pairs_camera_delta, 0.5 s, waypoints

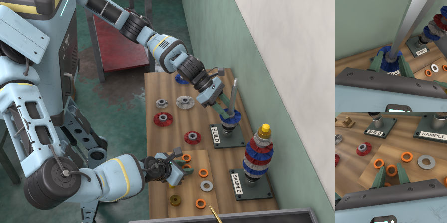R 63 193 1146, 62 8 78, 63 54 -56, 32. L 219 -1 1193, 68 72 14, -50 60 -62, 43. Base. Camera 971, -2 -71 -70

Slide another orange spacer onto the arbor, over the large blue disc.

R: position x=+25 y=-79 z=-43 grip=-32 | L: position x=-64 y=-42 z=+34 rotation rx=+0.0 ry=+0.4 rz=+0.2 | base forward=+0 left=+0 turn_left=+0.0
